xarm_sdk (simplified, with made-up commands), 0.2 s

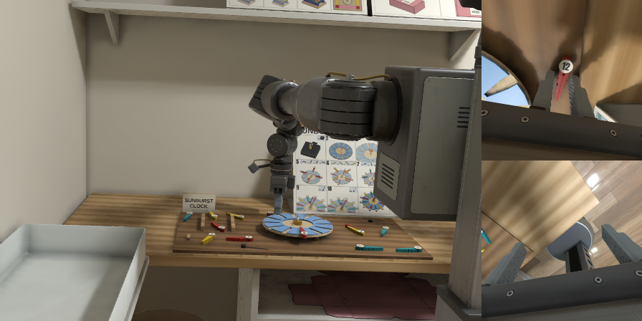R 403 -284 258, 0 0 -100, -50 -87 0, 110. L 656 297 26, 0 0 -100, 97 -24 0, 23. Camera -963 526 488, 98 -6 -19, -6 -100 5
right.set_servo_cartesian([402.6, -283.8, 258.0, 180.0, 0.2, -30.0])
right.set_gripper_position(850)
left.set_servo_cartesian([656.4, 296.9, 26.4, 180.0, 0.0, 76.3])
left.set_gripper_position(174)

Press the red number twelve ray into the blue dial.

right.set_servo_cartesian([402.8, -283.5, 258.0, 180.0, 0.2, -29.9])
left.set_servo_cartesian([656.4, 296.9, 26.1, 180.0, 0.0, 76.3])
left.set_gripper_position(68)
